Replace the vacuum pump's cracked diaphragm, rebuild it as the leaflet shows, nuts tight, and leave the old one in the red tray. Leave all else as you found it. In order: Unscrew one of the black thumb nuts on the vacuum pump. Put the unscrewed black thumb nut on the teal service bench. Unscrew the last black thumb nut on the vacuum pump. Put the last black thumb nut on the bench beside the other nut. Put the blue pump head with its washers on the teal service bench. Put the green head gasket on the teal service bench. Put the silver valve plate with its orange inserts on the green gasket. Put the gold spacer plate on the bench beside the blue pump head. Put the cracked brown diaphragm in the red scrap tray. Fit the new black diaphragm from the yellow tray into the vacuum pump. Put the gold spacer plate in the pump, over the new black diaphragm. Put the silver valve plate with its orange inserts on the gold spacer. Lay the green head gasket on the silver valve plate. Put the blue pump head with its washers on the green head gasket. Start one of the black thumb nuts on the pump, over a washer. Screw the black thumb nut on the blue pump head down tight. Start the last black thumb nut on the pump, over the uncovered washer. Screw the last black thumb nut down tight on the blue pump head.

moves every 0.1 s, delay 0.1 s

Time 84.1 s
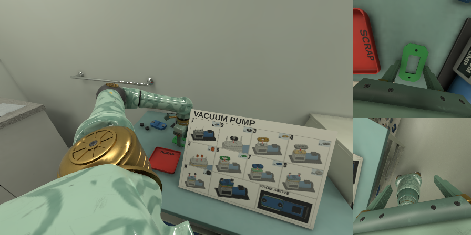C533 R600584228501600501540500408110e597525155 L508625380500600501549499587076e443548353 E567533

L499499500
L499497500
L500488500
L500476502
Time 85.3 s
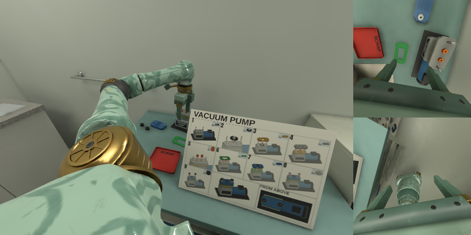C533 R600585228501600501540500408110e597524155 L509588398501600501550499587077e452543356 E567533

L504504543
L502513531
L501517518
L500518508
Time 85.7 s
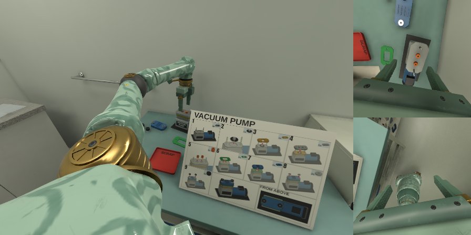C533 R601586228501600501540500408110e597525155 L510592415501600500551500586077e464542359 E567533

L499511503
hold
L500500500
hold
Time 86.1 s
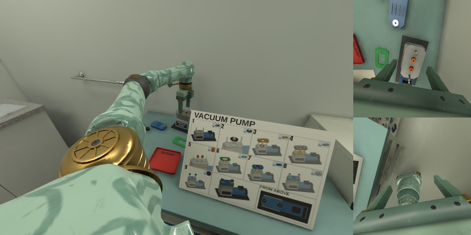C533 R601586228501600501540500408110e598525155 L510596416501600501551499586077e464542359 E567533

Re501500500 Le500494500
hold
hold
hold
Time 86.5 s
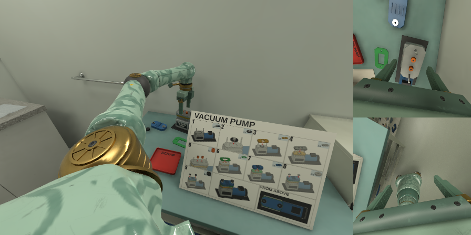C533 R601586228501600501540500408110e598526155 L511597416501600501550498586077e465542359 E567533

hold
L502506498
L503512497
L502513498
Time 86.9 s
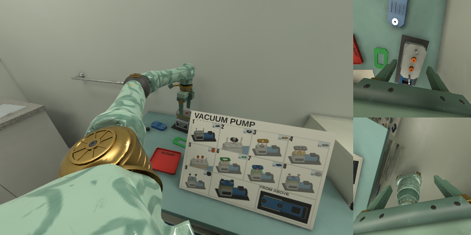C533 R601586228501600501540500408110e598526155 L511599416501600501550498586077e465542359 E567533

L501511499
L500506499
hold
hold
